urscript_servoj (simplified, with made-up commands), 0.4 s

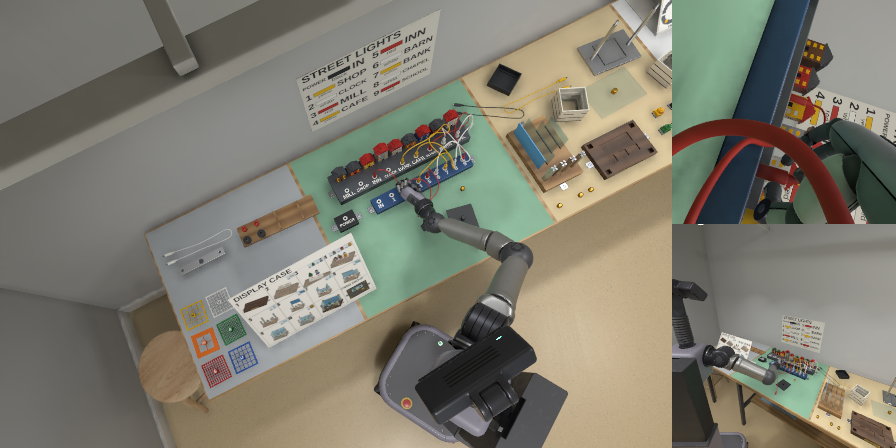R joints 166 117 -11 87 -43 32 -122, 478 -527 44, 36 -79 -49, 93 26 26, 11, tips 15 23 90, 15 56 91, 6 37 61, -9 34 55. Torso joints 819. Base. Camera 249 46 1687, 22 -18 -96, -84 -53 -9
servoj([2.8990, 2.0473, -0.2006, 1.5126, -0.7562, 0.5589, -2.1341])
rq_move(220)
set_thumb([0.015, 0.023, 0.090])
set_index([0.015, 0.056, 0.091])
set_middle([0.006, 0.037, 0.061])
set_ring([-0.009, 0.034, 0.055])
set_torso([0.819])
set_base([0.000, 0.000, 0.0000])

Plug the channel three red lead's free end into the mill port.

servoj([2.6621, 1.8203, -0.0756, 1.7461, -0.5030, 0.6501, -2.0925])
rq_move(221)
set_thumb([0.014, 0.023, 0.091])
set_index([0.014, 0.056, 0.091])
set_middle([0.006, 0.036, 0.062])
set_ring([-0.009, 0.034, 0.056])
set_base([0.000, 0.000, -0.0001])
